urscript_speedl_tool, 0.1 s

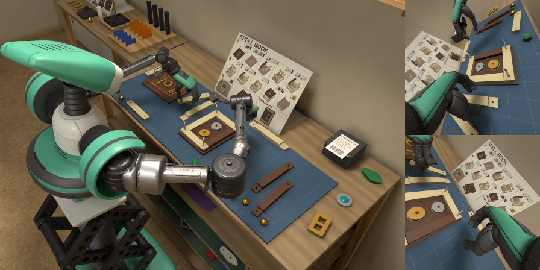R 150 953 1045, 0 100 0, 34 0 94, 36, tips 15 21 124, 24 73 125, 6 73 125, -10 41 66, -22 39 59. L -68 980 1228, 0 100 0, -95 0 30, 36, tips 15 -21 124, 23 -72 125, 6 -73 125, -10 -41 66, -22 -39 59. Base. Camera 1081, 0 70 72, 100 0 0

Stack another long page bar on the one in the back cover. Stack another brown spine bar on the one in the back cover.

speedl(in_tool([-0.140, -0.222, 0.000, -0.01, -0.03, -0.99]), a=5) # right
rq_move(158) # right
set_thumb([0.000, 0.000, 0.000]) # right
set_index([0.000, 0.000, 0.000]) # right
set_middle([0.000, 0.000, 0.000]) # right
set_ring([0.000, 0.000, 0.000]) # right
set_little([0.000, 0.000, 0.000]) # right
speedl(in_tool([-0.123, -0.061, 0.038, -0.02, 0.03, 1.19]), a=5) # left
rq_move(158) # left
set_thumb([0.000, 0.000, 0.000]) # left
set_index([0.000, 0.000, 0.000]) # left
set_middle([0.000, 0.000, 0.000]) # left
set_ring([0.000, 0.000, 0.000]) # left
set_little([0.000, 0.000, 0.000]) # left
set_base([0.000, 0.000, 0.00])
